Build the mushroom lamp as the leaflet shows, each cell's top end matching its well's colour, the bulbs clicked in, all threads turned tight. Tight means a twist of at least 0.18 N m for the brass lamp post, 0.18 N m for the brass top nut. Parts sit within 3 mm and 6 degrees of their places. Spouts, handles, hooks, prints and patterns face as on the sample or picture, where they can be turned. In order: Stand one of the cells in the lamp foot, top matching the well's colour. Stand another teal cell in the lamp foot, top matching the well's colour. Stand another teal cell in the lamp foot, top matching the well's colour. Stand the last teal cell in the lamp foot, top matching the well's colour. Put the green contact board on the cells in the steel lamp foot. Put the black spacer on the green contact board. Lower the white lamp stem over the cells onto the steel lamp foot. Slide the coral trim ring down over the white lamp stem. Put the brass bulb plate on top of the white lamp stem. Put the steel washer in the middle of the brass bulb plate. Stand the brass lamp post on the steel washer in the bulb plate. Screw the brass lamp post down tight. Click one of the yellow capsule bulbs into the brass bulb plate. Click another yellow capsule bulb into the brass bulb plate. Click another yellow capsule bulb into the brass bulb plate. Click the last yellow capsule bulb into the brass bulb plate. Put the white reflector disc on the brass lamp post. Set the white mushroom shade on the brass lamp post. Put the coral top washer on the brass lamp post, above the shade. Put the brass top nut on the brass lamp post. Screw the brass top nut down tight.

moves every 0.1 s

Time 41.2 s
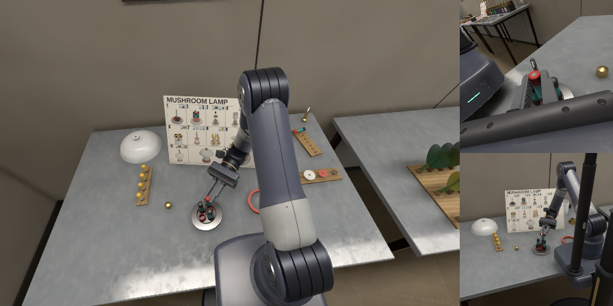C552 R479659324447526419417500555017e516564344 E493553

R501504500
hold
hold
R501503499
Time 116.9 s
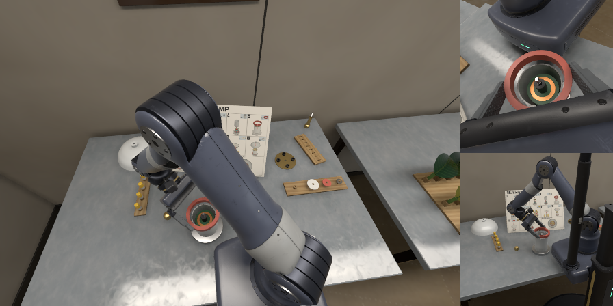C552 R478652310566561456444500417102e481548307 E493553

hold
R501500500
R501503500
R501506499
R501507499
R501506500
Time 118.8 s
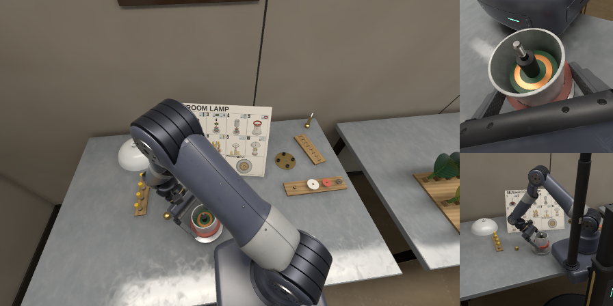C552 R479673310566560456444500417102e472562314 E493553

R501517499
R501513499
R501509500
R500504500
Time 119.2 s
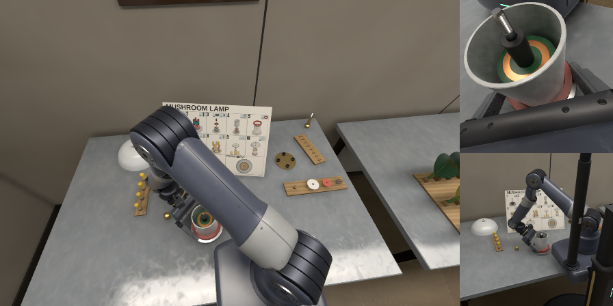C552 R479679310566561456444500417102e469567315 E493553

hold
hold
hold
R501500500500500501510
hold
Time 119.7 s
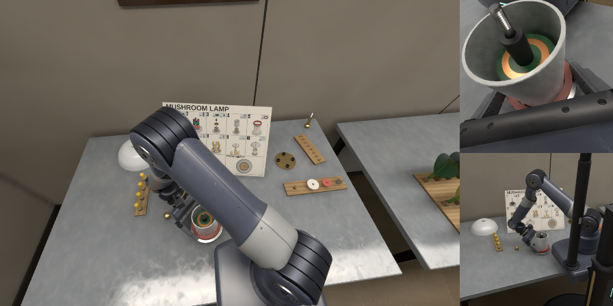C552 R478680310566561456444500417109e469567315 E493553

hold
hold
R498496501
R494488504
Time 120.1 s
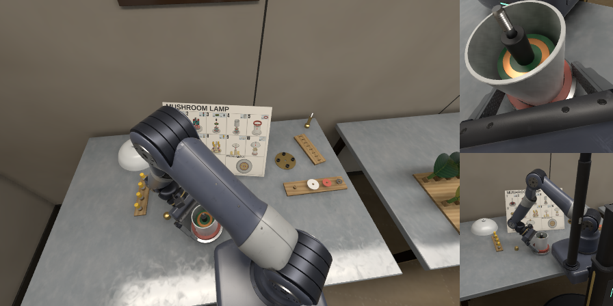C552 R478678311566561456444500417110e469567315 E493553

R490480507
R487476508
R487474509
R488472509
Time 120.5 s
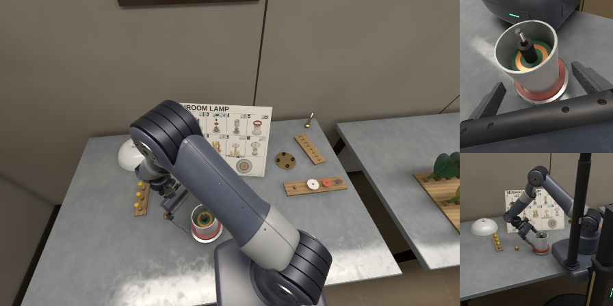C552 R472668315566561456444499417110e472562313 E493553

R494467508501500501500
R504460506501500502500
R516457506502500503500
R528461508504500505500
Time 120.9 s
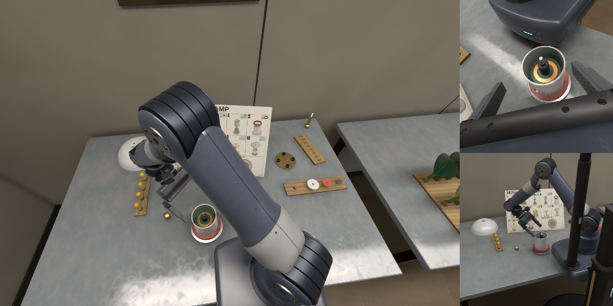C552 R475651318563565458444500417110e480551310 E493553

R537472511505500508500
R545482514506500509500
R548490517507500510500
R548494519507500510500
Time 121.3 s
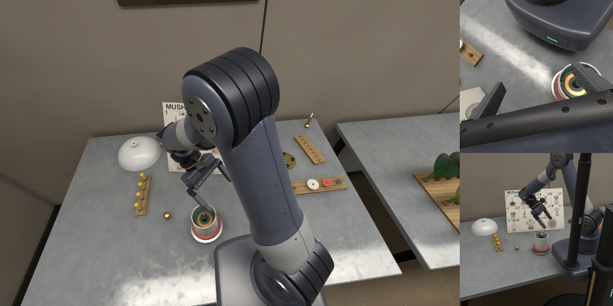C552 R494644325552577464444499417110e499536305 E493553

R549497521507500510500
R548499524507500510500
R547501527507500510500
R545503529507499510500
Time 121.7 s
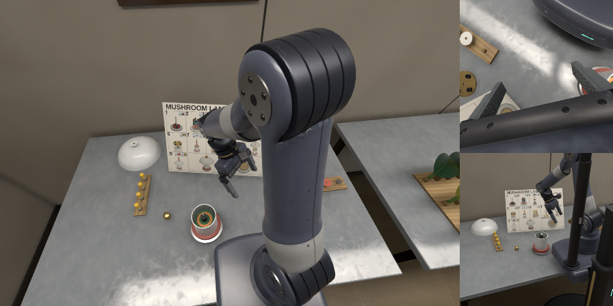C552 R514644335540587472444499417110e515530301 E493553

R543504530507499510500
R543505533507500510500
R541507535507500509500
R539508538507500509500
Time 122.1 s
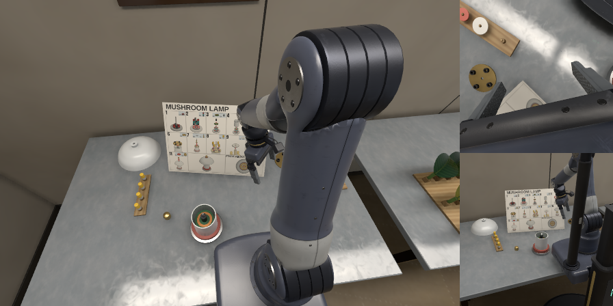C552 R532646349526595482444499417110e526529302 E493553

R537509538507500509500
R537510540507500509500
R535511540506499508500
R534513541506500508500
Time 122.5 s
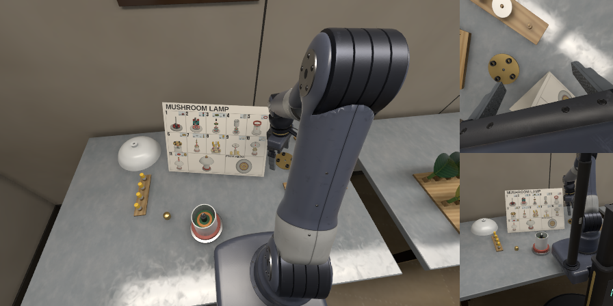C552 R548651366514599490445499417110e535532311 E493553

R533517540506500508500
R531522539506500508500
R525530533505500507500
R520540525504500505500
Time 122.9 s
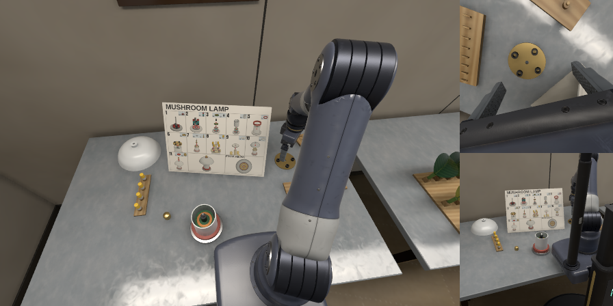C552 R561662381502600498444499417110e544541324 E493553

R513540517503500503500
R507531510502500502500
R504518505
hold
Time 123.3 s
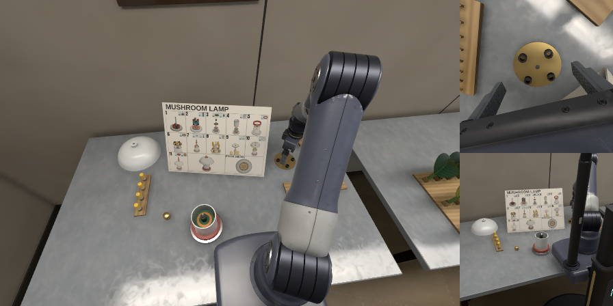C552 R564674385500600499444500417110e549550333 E493553

R500501500501500500500
hold
hold
R499508498
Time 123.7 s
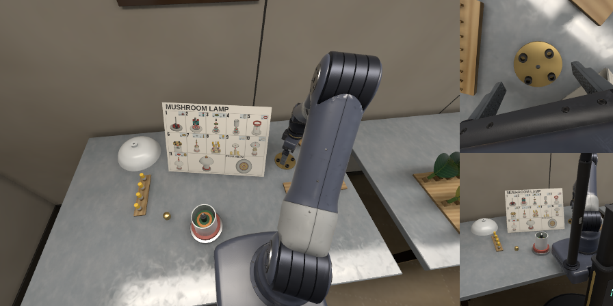C552 R564674386500600500444500417110e549550333 E493553

R498517498
R498522498
R499522498
R500518499
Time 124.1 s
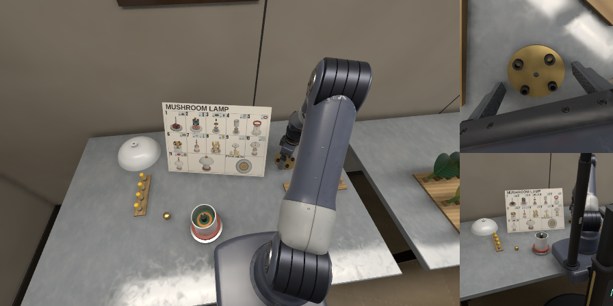C552 R563684385500600500444500417110e550555337 E493553

R500512499
R500506499
hold
hold
hold
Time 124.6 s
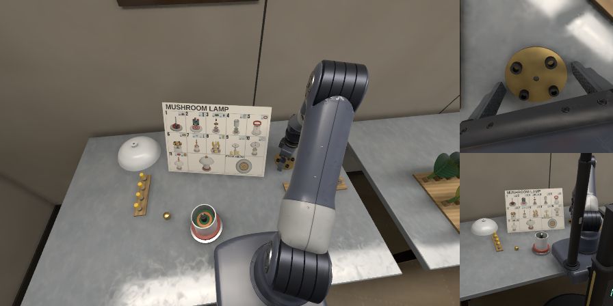C552 R563686385500600501444501417110e551557339 E493553

R500500499500500500460
R500500499500500500460
R501500499500500500460
R500500499500500500460
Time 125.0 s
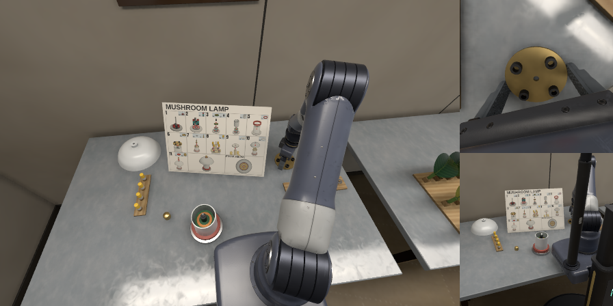C552 R563686385500600501444501417095e551557339 E493553

R500500499500500500490
R500500499500500500490
R500498499500500500490
R500491499
R499480499
R496466496
R493456493
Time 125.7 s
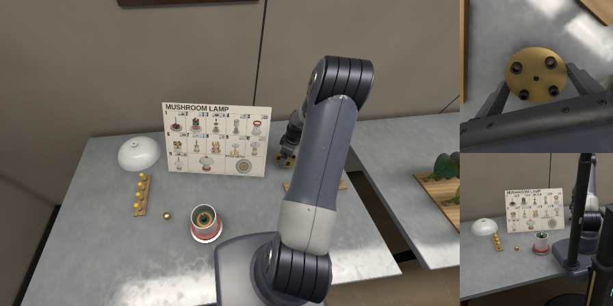C552 R562678384500600500444500417095e549552335 E493553

R490449490
R487449488
R483451485
R480454482
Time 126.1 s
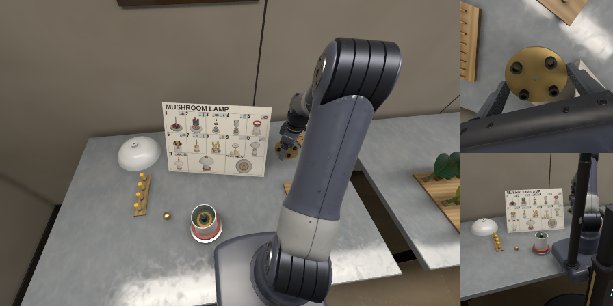C552 R557657379500600501444501417095e544538320 E493553

R478456480
R475457478500499500500
R474461476
R472462474
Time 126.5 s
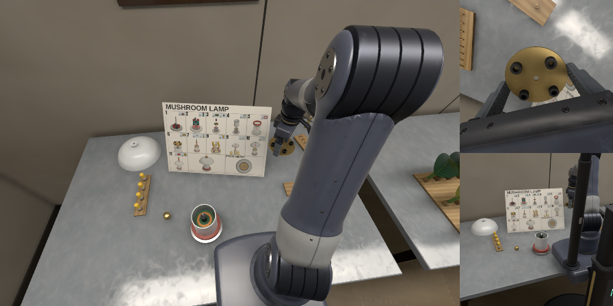C552 R546639371500600501445501416095e537529303 E493553

R470463473
R468466472499499501500
R467470470
R466473469500499500500
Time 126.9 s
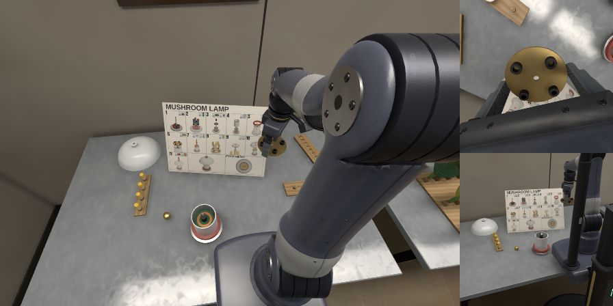C552 R532625358500600500446500416095e533524285 E493553

R465477469
R463480468
R461485466
R461489466500499501500
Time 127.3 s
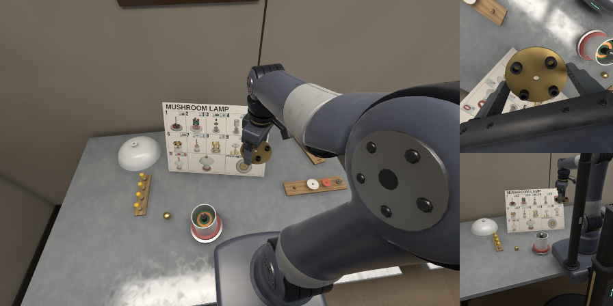C552 R516616345501600501446501416095e533522269 E493553

R460495465
R460500465
R461507466499499500500
R462513468
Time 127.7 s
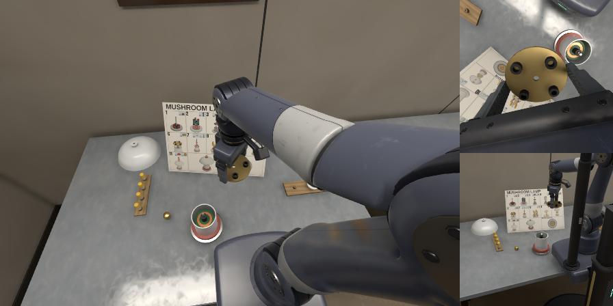C552 R499616330500600501447501415095e537523262 E493553

R463520469
R465526470
R469533474500499501500
R474539478
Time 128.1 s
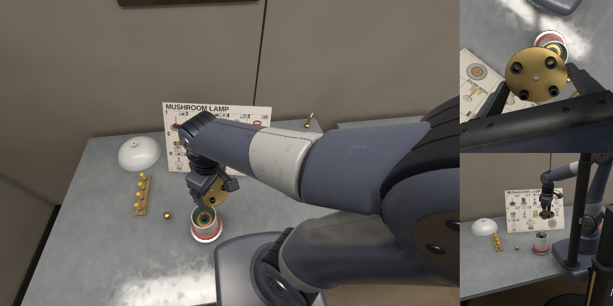C552 R484627317500600501448501415095e536522268 E493553

R480544483
R486545488
R491539492
R495528496
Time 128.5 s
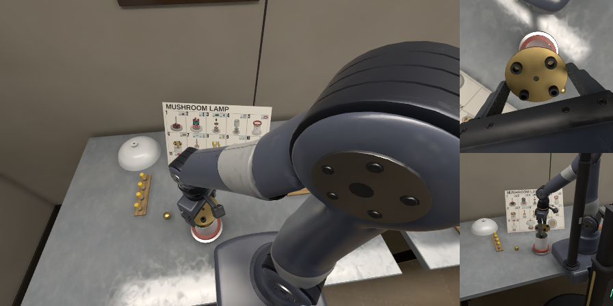C552 R478646311500600501448501414095e523523278 E493553

R498514498
R500504500
hold
R501499500
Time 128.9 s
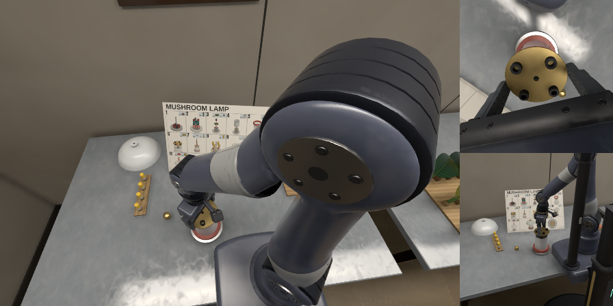C552 R477650311500600501448500414095e519524280 E493553

R501500500
R501503500
R501508500
R501509500
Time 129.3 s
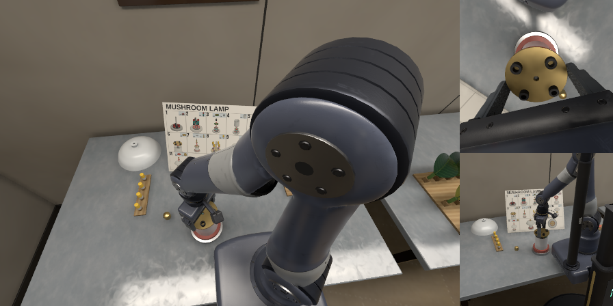C552 R477652311500600501448500414095e518524281 E493553

R501509500
R501509500
R501508500
R501504500
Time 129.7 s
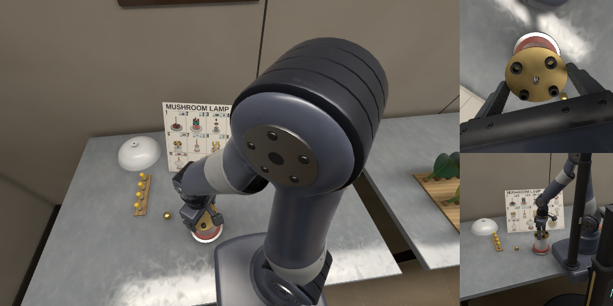C552 R477656311500600500448500414095e514526284 E493553

hold
R501500500
hold
R501501500501500500510
R501501500501500500509
R501500500500500500500
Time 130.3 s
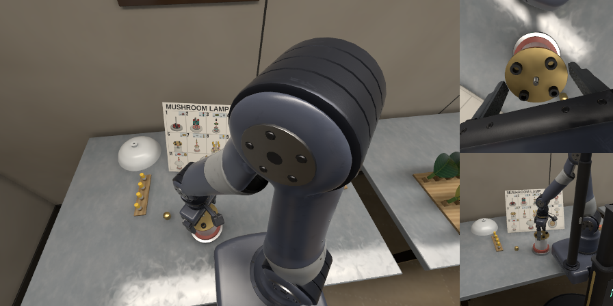C552 R477657311500600501448501414104e513526284 E493553

hold
R501498500
R501490500
R502482502
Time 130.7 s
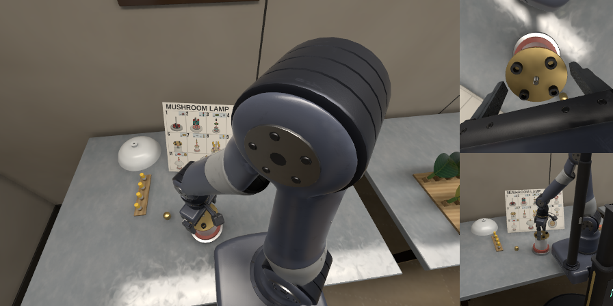C552 R477655311500600501448500414104e515525283 E493553

R509477513
R519478525
R530485530500501500500
R539491530
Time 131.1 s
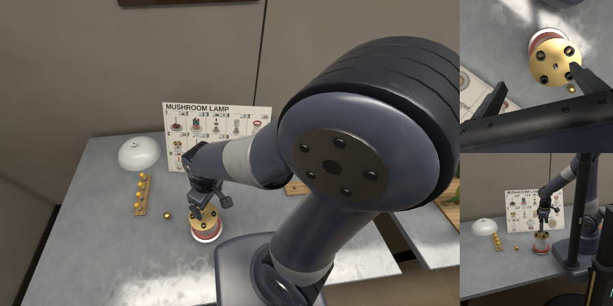C552 R484646320499600501448500415104e524523280 E493553

R544496528
R546499526500501499500
R547502524
R548504523
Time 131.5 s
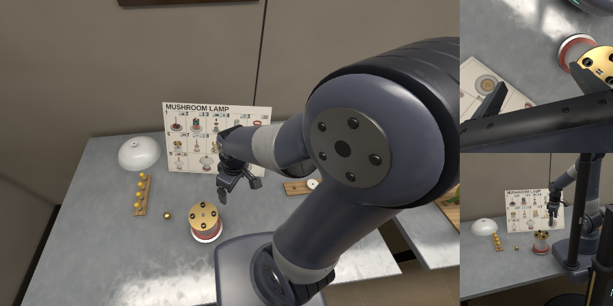C552 R504645331499600500447500415104e528523280 E493553

R549505522
R548506521
R549507520500501500500
R549508518
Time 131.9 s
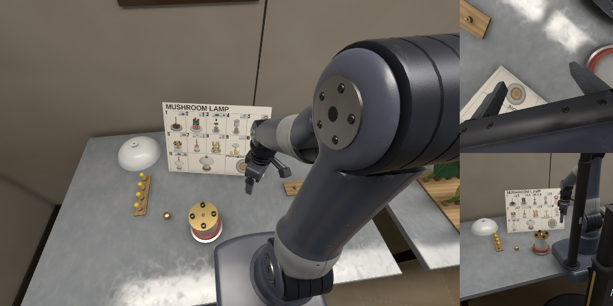C552 R524648340499600500446499416104e531524286 E493553

R550509518
R550510517
R549511515
R549512514
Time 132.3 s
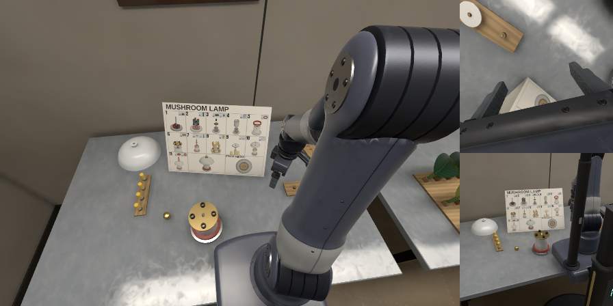C552 R546652347499600500446499416104e537526296 E493553

R550512514501501499500
R551512513
R550513511
R550514510
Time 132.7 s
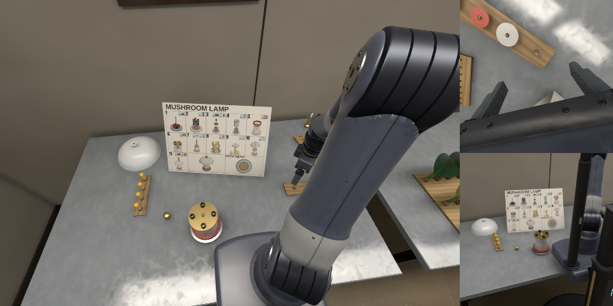C552 R567657352499600501445500416104e548531305 E493553

R550514509
R550514507
R549515505
R549515504500501499500
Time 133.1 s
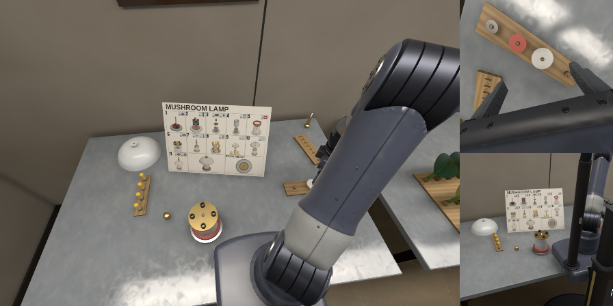C552 R589663355499600501445500416104e560537312 E493553

R549515502
R548515500
R541514498
R531511497500500500500
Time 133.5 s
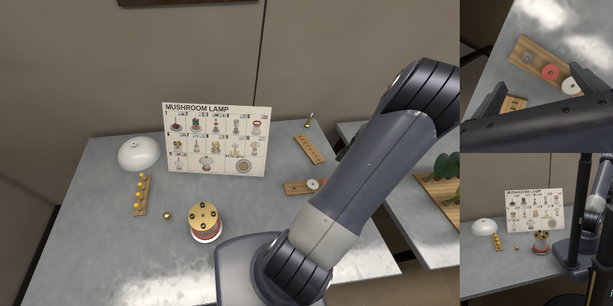C552 R609670355500600500445500417104e573545315 E493553

R517505498
R505501500
hold
hold
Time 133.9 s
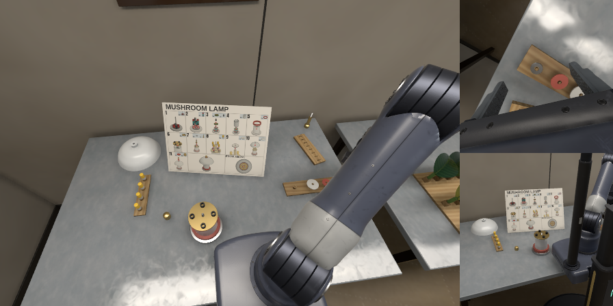C552 R614671355500600500445500417104e576548316 E493553

R500499499
hold
R500504499500500500460
R499512499500500500460
R499516499500500500460
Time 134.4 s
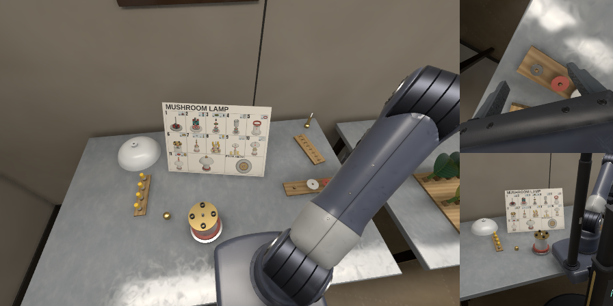C552 R614674355500600500445500417092e577549317 E493553

R499516500500500500460
R500513500500500499460
R500511499500500499462
R499506499
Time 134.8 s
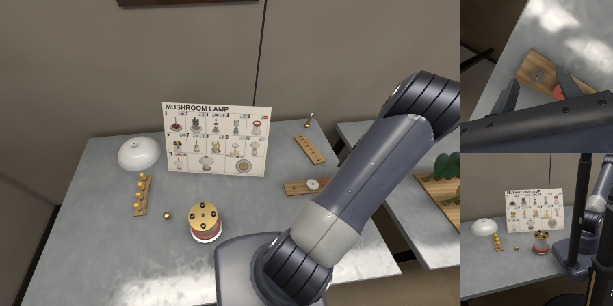C552 R614680355500600500445500417056e579552319 E493553

R499502500
hold
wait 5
R499499499
hold
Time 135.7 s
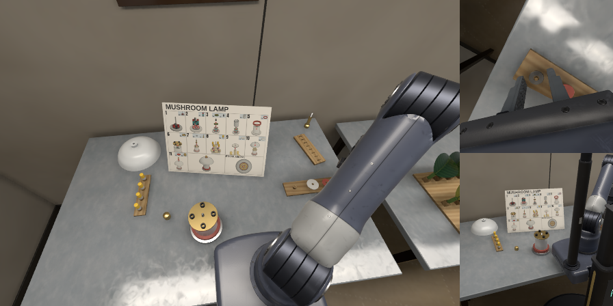C552 R613681355500600500445500417036e579553319 E493553

hold
R500500499
R500500499500500500464
hold
hold
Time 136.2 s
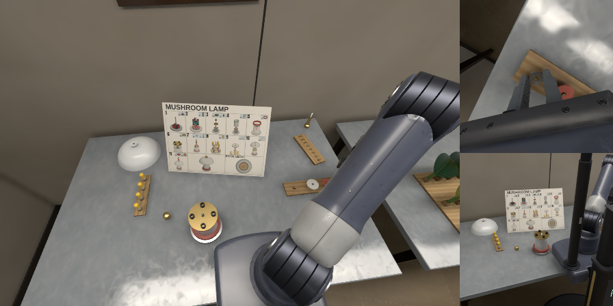C552 R613681355500600500445500417023e579553319 E493553

hold
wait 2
R499498500
R497491500
R493484501
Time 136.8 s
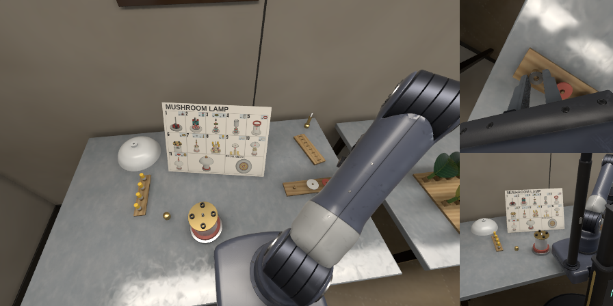C552 R612678355500600500445500417023e578552319 E493553

R478479503
R463479505
R454479505
R452480504
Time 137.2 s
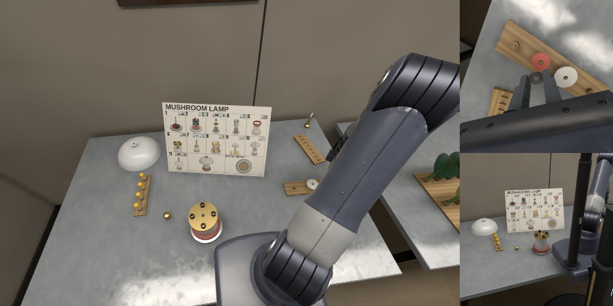C552 R597669357501600500445501417023e568544317 E493553

R450480502
R450481500
R450482498
R449482496
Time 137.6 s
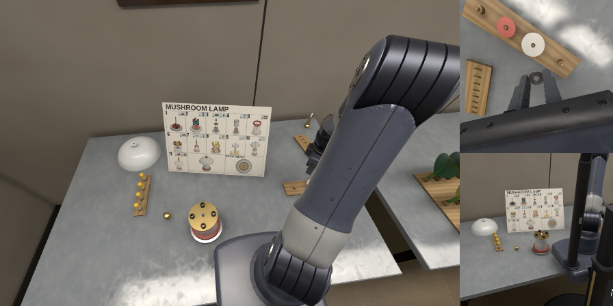C552 R575661357501600500445501417023e554536312 E493553

R450483494
R449484493
R451485491
R450486489
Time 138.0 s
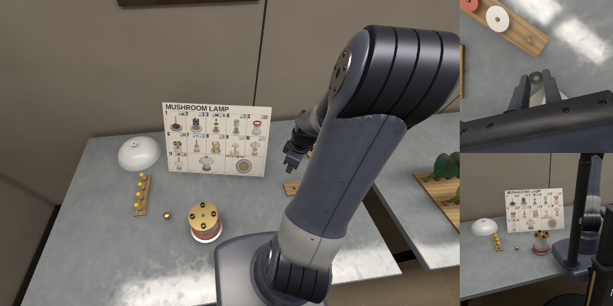C552 R553654354501600500445501417023e542530304 E493553

R450487486
R451488485
R452489483
R452490481
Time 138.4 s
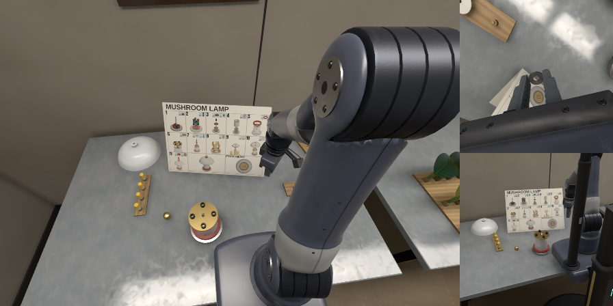C552 R532650348501600501445501417023e533526295 E493553

R451492479
R452493477
R454494475
R455496474
